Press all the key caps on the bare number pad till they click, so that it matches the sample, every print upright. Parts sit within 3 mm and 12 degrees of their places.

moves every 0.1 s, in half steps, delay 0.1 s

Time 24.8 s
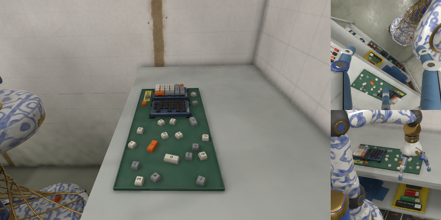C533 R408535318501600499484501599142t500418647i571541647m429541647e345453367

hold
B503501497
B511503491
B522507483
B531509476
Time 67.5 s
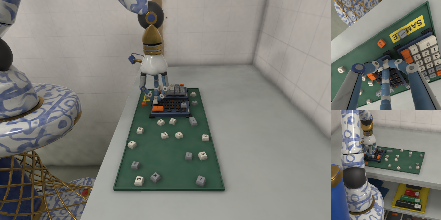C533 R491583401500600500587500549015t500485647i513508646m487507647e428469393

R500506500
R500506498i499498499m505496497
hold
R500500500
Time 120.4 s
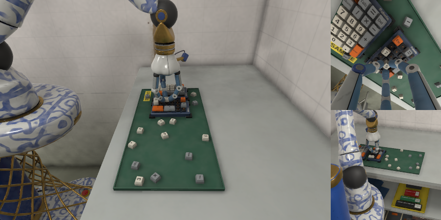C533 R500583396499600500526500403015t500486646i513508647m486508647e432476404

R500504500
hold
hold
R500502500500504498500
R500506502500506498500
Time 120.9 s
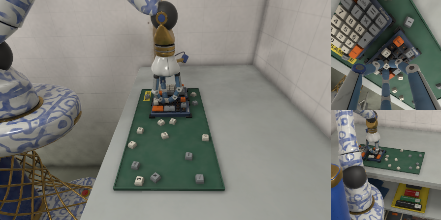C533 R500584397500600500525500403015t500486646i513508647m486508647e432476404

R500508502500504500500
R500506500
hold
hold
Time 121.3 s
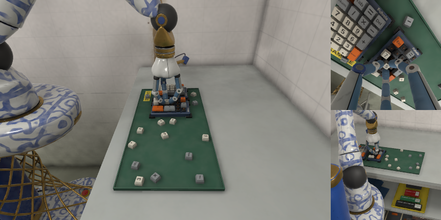C533 R500585397500600500523500403015t500486646i513508647m486508647e433476405

R500500500
hold
Rt500502499i497498498m503498498
Rt500501500i499499500m501499500
Rt500499500i501500500m499500500
R500498500t500499500i501501500m499501500
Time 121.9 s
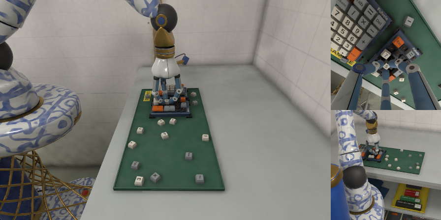C533 R500585397500600500523500403016t500486647i514508647m485508647e433476405

Rt500498500i502501500m498501500
Rt500497500i502502500m498502500
Rt500497500m498501500
Ri501501500m499501500
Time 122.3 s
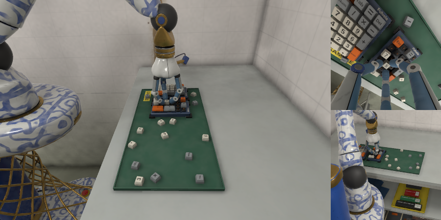C533 R500585397500600500523500403022t500482647i516510647m483510647e433476405

Rt500498500i501500500
R500494500
R500488500
R500486500
R500486500
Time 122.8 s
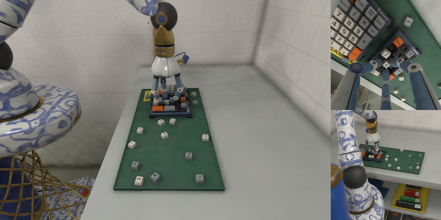C533 R500583397500600500523500403023t500481647i517510647m483510647e432476404

R500490500
hold
hold
hold
Rt500505500i495497500m505497500
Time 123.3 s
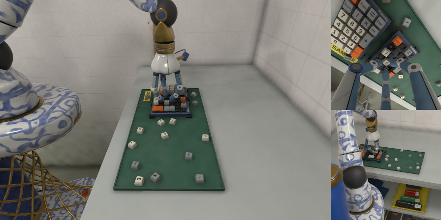C533 R500582397500600500523500403023t500481647i517510647m483510647e431475404

R502502500
Rt500505500i495497500m505497500
Rt500505500i495497499m505497499
Rt500505500i495497500m505497500
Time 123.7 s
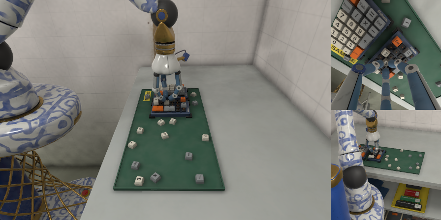C533 R500582397500600500523500403011t500487647i511507647m488507647e432475404

R500500500t500505500i495497500m505497500
R500502500t500505500i496497500m505497500
R500506500t500505500i495497500m505497500
R500510500t500501500i498498499m502499499
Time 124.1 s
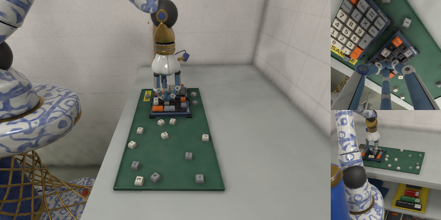C533 R500583397500600500523500403000t500492647i507504648m493504648e432476404

R500512500t500504498i494496497m506496497
R500516500t500505497i493496496m507496496
R500516500
Rt500505498
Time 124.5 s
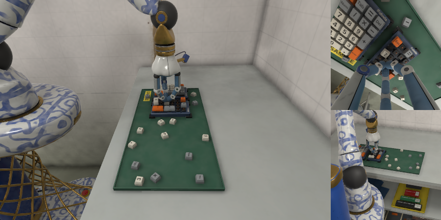C533 R500583397500600500523500403000t500492647i506503647m494502647e432476404

hold
Rt500509496i489495495m511495495
Rt500513493i485492491m516492491
hold
R498504500t500507495i491496494m509496494
R498496500t500496498i503502498m497503498
R501490494t500488500i511507500m489507500
R504488481500496500500i511507501m489507501
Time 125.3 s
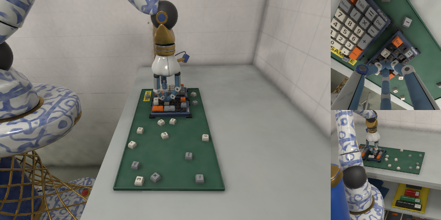C533 R500582396500600500523500403005t500488646i508504645m491505645e432476404

R510494456500490500500t500492501
R518498430500486500500
R525500406500482500500
R527500389500478500500
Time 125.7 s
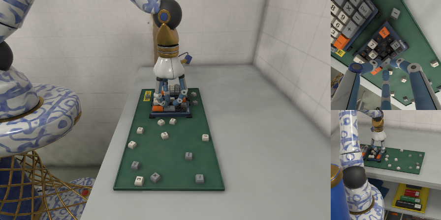C533 R504582382500600500533500406024t500480647i517510647m483510647e436476397

R528500378500476500500
R530500376500476500500
R530500376500476500500
R530502376500476500500
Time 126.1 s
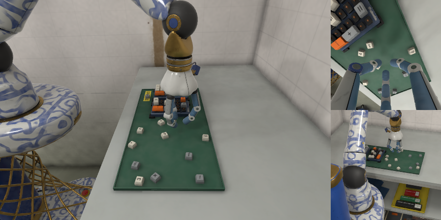C533 R511582354500600500550500413024t500480647i517510647m483510647e444481382

R529500380500476500500
R529500382500476498500
R525504399500480498500
R519508424500486500500
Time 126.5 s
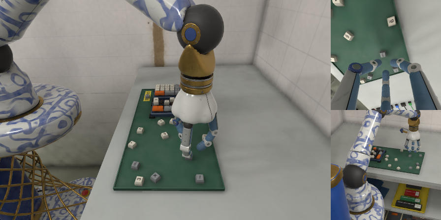C533 R517582329500600501564501423024t500480647i517510647m483510647e450490366

R512516454498490499500
R506524474
R502522491e510514500
R501516498500500500500e507510504
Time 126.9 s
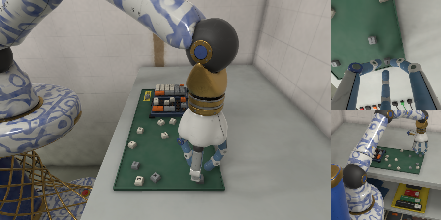C533 R518586322500600500567500426024t500480647i517510647m483510647e453496362

hold
R500502500
hold
hold
R500510500
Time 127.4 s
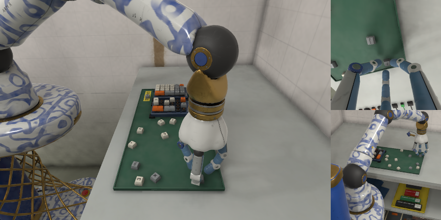C533 R519587322500600500567500426024t500480647i517510647m483510647e453496362

R500518500500502500500
R500518500
R500510500
R500504500
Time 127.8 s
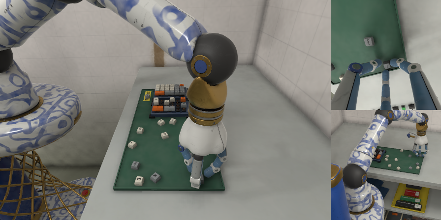C533 R519591322500600500567500426024t500480647i517510647m483510647e454498362

R500502500
hold
hold
Rt500503500i497498500m503498500
Rt500505500i495497500m505497500
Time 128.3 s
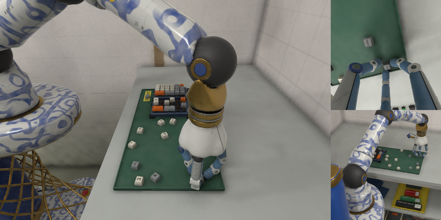C533 R519591322500600500567500426024t500480647i517510647m483510647e454498362

Rt500505500m505497500
Rt500505500i495497500m506497500
Rt500502499i497498498m503498498
Rt500503498i495497497m505497497
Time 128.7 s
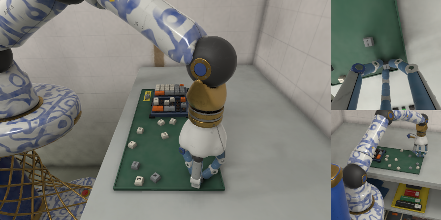C533 R519591322500600500567500426015t500485647i514508648m486508648e454498362

hold
hold
hold
hold
R500496500
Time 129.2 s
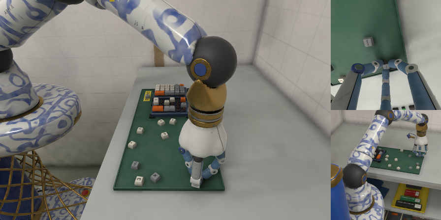C533 R519591322500600500567500426015t500484647i513508647m487507647e454498362

R500490500
R500482500
R500474500
R500468500
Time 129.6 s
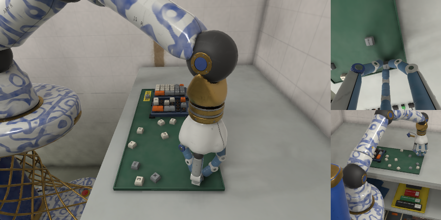C533 R519587322500600500567500426015t500484647i513507647m487507647e453496362

R499468504500496500500
R498474517500490500500
R495480532500482500500
R493490549500470500500
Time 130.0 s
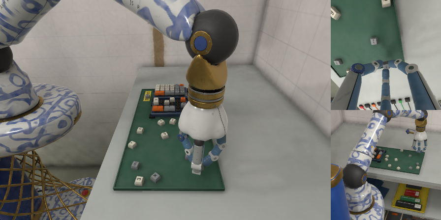C533 R518582326500600500572500431015t500484647i513507647m487507647e451492364

R493496563500460502500
R491498576500452502500
R489500583502448501500
R487500585502446500500
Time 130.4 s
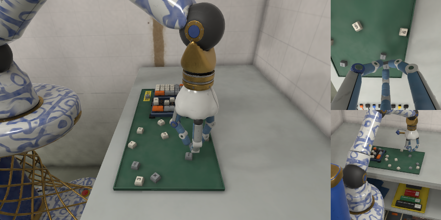C533 R516581342500600500592500460015t500484647i513507647m487507647e447485371

R489500585500446500500
R489498585500446502500
R489500585500448502500
R489500585500448502500
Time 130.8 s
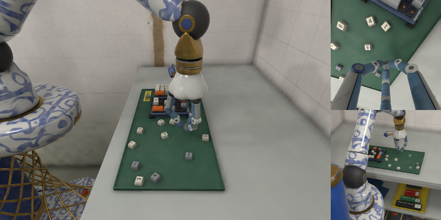C533 R514581361500600500600500501015t500484647i513507647m487507647e443480378

R489498585500446502500
R489500585502446501500
R489500583502448501500
R491498582500448500500
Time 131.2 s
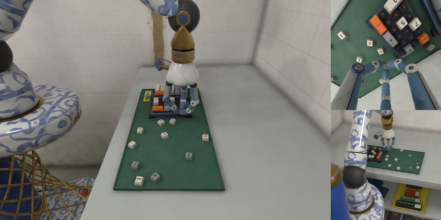C533 R511581380500600500591500541015t500484647i513507647m487507647e441478383

R490500578500452500500
R491502564502460501500
R495500548502470501500
R497502530500480500500
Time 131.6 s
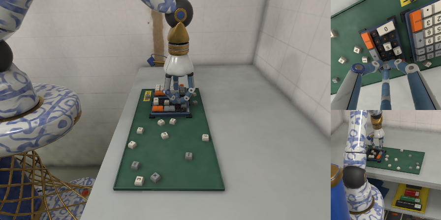C533 R510581394500600500574500567015t500484647i513507647m487507647e440477387

R497504515500490500500
R499504506
R500504502t500504498i497497498m504497497
R500504500
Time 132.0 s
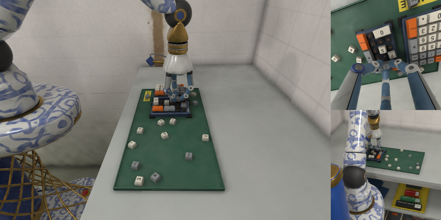C533 R509582396500600500571500570015t500484646i513507647m487507647e440478387

hold
hold
hold
R500502500500498500500t500503499m503497499
R500504500e500502508
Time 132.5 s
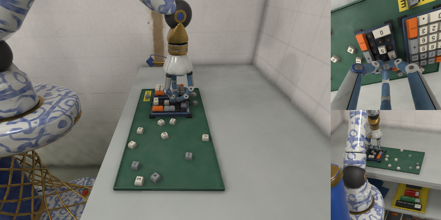C533 R509582396500600500571500570015t500484646i514507647m487507646e440478387

R500504500500498500500
R500504500
hold
hold
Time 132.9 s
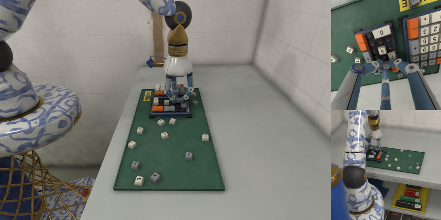C533 R509584396500600500570500571015t500484647i513507647m486507647e440478388

hold
hold
R502500500
hold
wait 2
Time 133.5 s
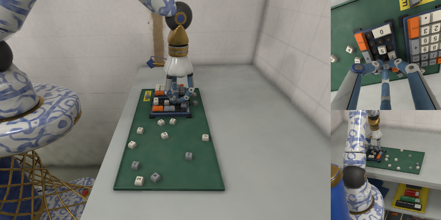C533 R510584396500600500570500571015t500484647i513507647m486507647e441478388

R500498500t500502499i498499499m502499499
R500496500t500501500i499500500m501500500
R500494500t500499500i501500500m499500500
R500494500t500498500i502501500m498501500
R500492500t500497500i502501500m498501500
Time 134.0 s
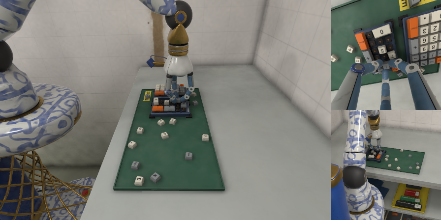C533 R510583396500600500570500571018t500483647i515508647m485508647e440478388

R500492500i502501500m498501500
Ri502501500m498501500
Ri501501500m499501500
hold
hold
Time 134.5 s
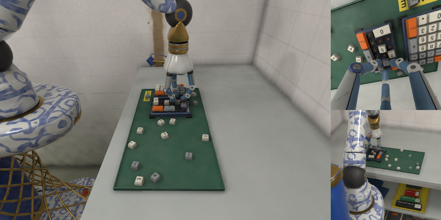C533 R510582396500600500570500571022t500481647i517509647m483509647e440478388

Rt500506500i495498500m505498500
R500500502
Rt500506500i495497500m506497500
Rt500506499i495497499m506497499
Rt500506500i495497500m505497500
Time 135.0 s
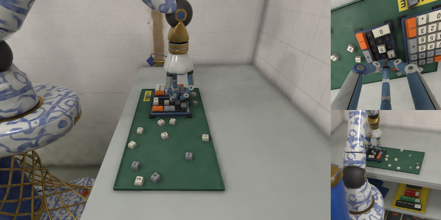C533 R510582397500600500570500571009t500488647i511506647m489506647e440478388

R500502500t500505500i495497500m505497500
R500504500t500505500i496497500m505497500
R500506500i497498499m503498499
R498508499t500505498i494497497m506496497
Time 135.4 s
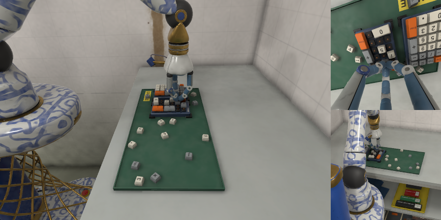C533 R510582397500600500570500571000t500492647i508504647m493504648e440478388

R498514499i494497497
R500516500t500509496i490494494m511494494
R500518500t500512493i485491490m515491490
hold
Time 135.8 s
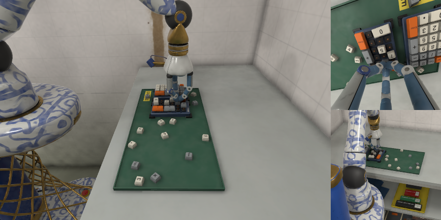C533 R510583396500600500570500571000t500494646i506504646m495504646e441478388

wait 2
R498506500t500511494i486492491
R498498499t500504497i493496495m507495495
R495492495500502500500t500490500i506504499m493503499
R489490488500508500500t500482500i516509500m484509500
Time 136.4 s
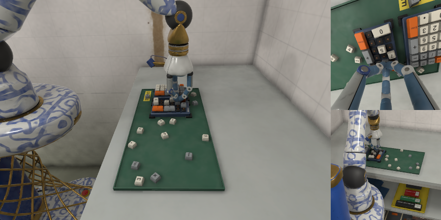C533 R510583396500600500570500571000t500493646i506504646m494504646e440478388

R475492473500518500500i516509501m484510501
R458496454500528500500t500488500
R441498434500542500500
R428498421500552500500
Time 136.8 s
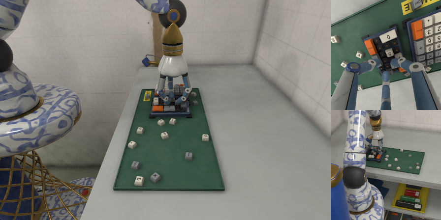C533 R503581389500600500581500558034t500475646i522512646m479513647e434472385

R422498416500554500500m499500500
R423500418500552502500
R436504431500544502500
R453508448499534502500
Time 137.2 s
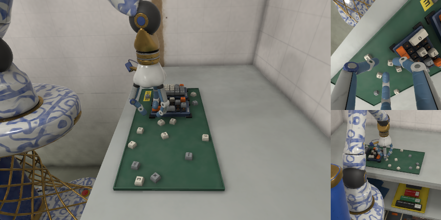C533 R486582371501600501598499522037t500474646i523513647m477513647e425465380

R472516468499520502500
R486524485498510500500
R494522493
R500514498
